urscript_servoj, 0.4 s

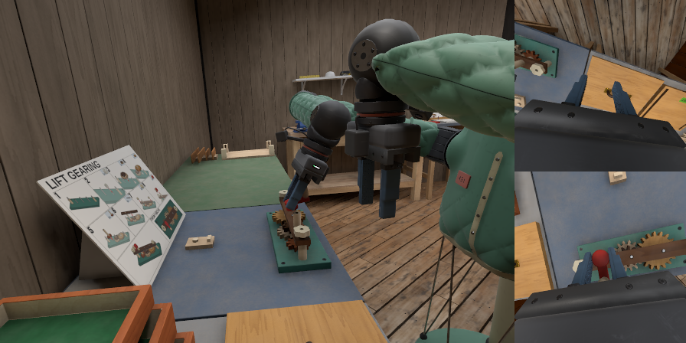R joints 110 17 -93 109 -99 86 90, 700 145 139, 47 3 -88, 6 -100 0, 29. L joints 105 68 -75 120 -71 111 -114, 591 369 215, 0 0 -100, -16 99 0, 46. Torso joints 475. Base. Camera 760 764 380, 2 -97 -25, -100 0 -7
servoj([1.9269, 0.2957, -1.6262, 1.9029, -1.7301, 1.4947, 1.5622]) # right
rq_move(188) # right
servoj([1.8311, 1.1816, -1.3127, 2.0903, -1.2316, 1.9412, -1.9968]) # left
rq_move(148) # left
set_torso([0.475])
set_base([0.000, 0.000, 0.0000])

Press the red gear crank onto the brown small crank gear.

servoj([1.9245, 0.2931, -1.6236, 1.9152, -1.7250, 1.4988, 1.5782]) # right
rq_move(254) # right
servoj([1.8318, 1.1814, -1.3122, 2.0897, -1.2312, 1.9421, -1.9969]) # left
